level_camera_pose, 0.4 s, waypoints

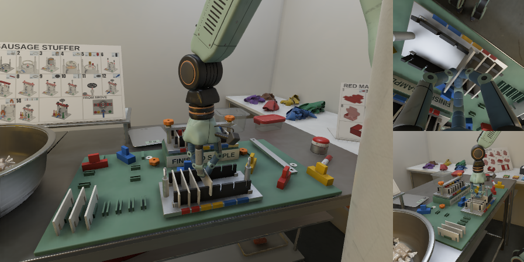R 22 279 451, 5 100 1, -95 5 -30, 2, tips 0 -11 147, 7 4 146, -7 4 146. Base. Camera 1225, 1 35 94, 100 -2 0
R506570363505600501405505470002t500500500i500500500m500500500 B500500500

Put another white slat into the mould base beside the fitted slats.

R506572363505600501405505470000t500510495i496492496m505492496
